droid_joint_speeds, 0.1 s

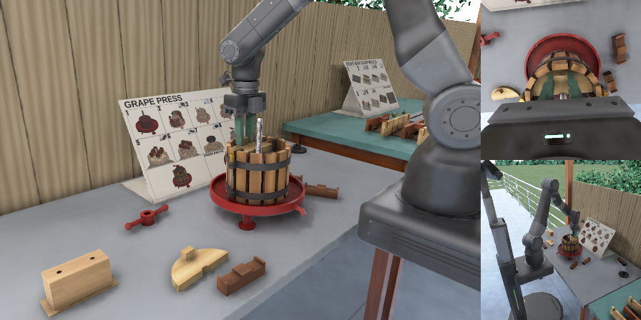R joints -22 37 94 0 48 -158, 508 113 183, 0 0 -100, 0 -100 0, 24. Torso joints 491. Base. Camera -105 741 440, 67 -67 -34, -70 -71 2

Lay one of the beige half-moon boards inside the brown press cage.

[0.01, 0.03, 0.01, 0.00, -0.05, -0.01, 1.00, 0.000, 0.000, 0.000, 0.00]
